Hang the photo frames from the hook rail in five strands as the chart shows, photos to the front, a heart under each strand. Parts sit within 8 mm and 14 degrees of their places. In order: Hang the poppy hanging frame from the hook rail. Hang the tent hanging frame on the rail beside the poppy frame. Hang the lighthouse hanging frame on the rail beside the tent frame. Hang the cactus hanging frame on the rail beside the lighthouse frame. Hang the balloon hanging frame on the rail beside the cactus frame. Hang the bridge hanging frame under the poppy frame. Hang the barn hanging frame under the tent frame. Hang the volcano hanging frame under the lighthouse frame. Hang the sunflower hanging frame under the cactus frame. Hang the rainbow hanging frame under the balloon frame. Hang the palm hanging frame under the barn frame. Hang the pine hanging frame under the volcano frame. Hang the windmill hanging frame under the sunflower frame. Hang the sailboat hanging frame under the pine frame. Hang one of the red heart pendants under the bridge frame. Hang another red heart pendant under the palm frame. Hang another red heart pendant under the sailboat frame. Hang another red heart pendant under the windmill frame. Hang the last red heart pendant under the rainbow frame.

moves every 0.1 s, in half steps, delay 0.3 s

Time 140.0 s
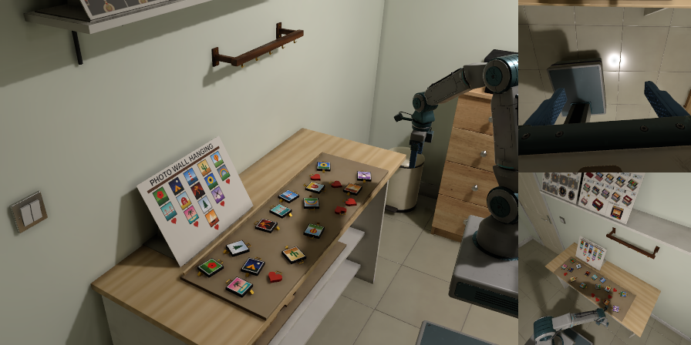C530 R650725652500600501547500589110e680619584

hold
R500496500
R500484500e500484500
R500468500e500468502
R500456500e500456500
R500448500e502454496
R500448500e502456496
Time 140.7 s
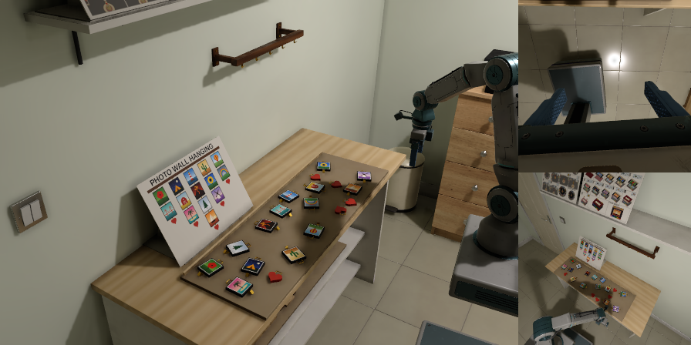C530 R650723652500600501546500589110e680618583

R502456500e500458498
R500458500e500458500
R500460500e500458502
R500458500e500458500
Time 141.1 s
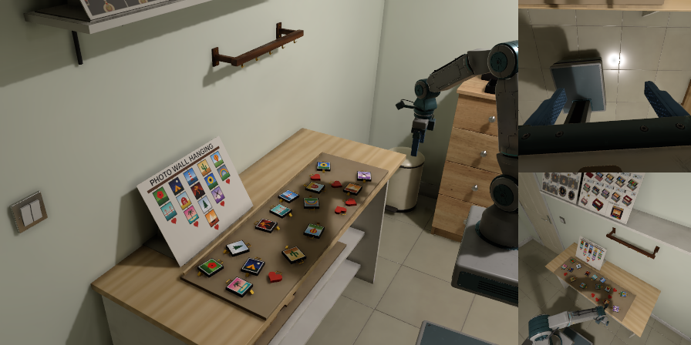C530 R650712652500600501547499589110e681609583

R500460500e498458500
R500460500e500458502
R500468500e498460506
R500480500e498470506
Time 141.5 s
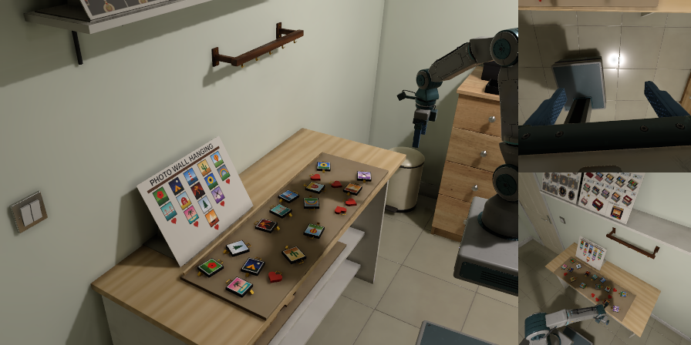C530 R650703652500600501547500589110e680600583

hold
hold
hold
hold
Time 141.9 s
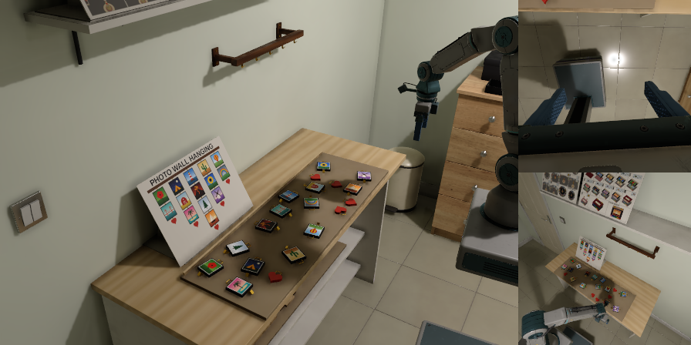C530 R650698652500600501547500589110e680592584

hold
B500500503
B502500513
B505500529
B508500546
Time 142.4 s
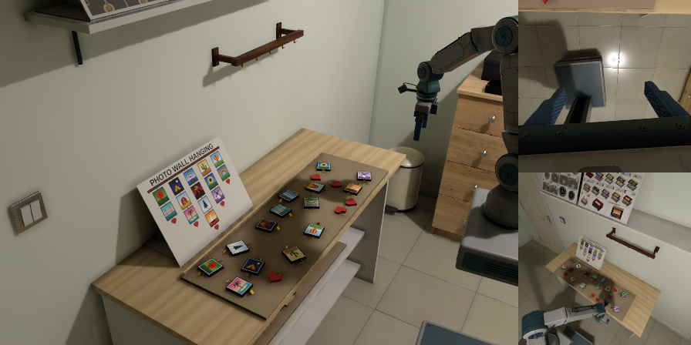C530 R650698652500600501547500589110e680591584

R496500498 B510501559
B511501567
B511501572
B512501573
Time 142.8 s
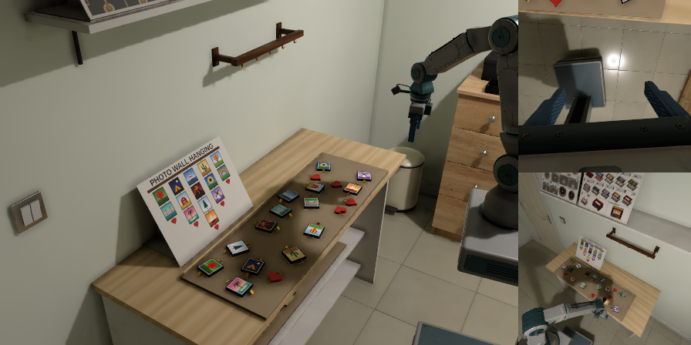C530 R642698648500600501540500592110e676591582

B512501571
B511501564
B509501555
B507500542
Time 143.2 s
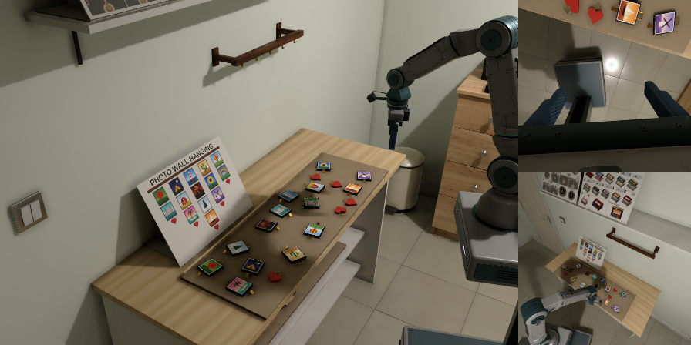C530 R618698634500600500520500598110e665591577

B504500526
R502500502 B502500510
B508500498
B521500491
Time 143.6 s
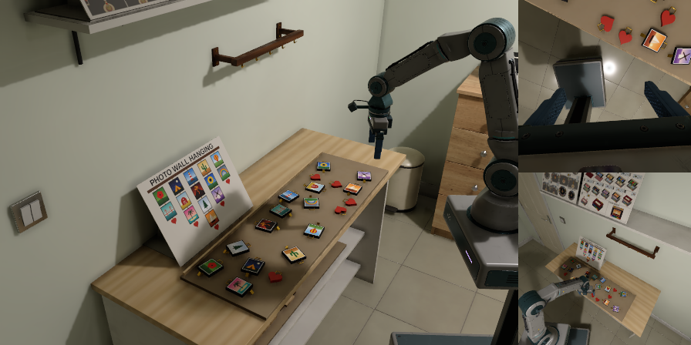C530 R601698619500600501504499600110e657591571

B536500485
B548499481
B556499477
R500500502 B560499477
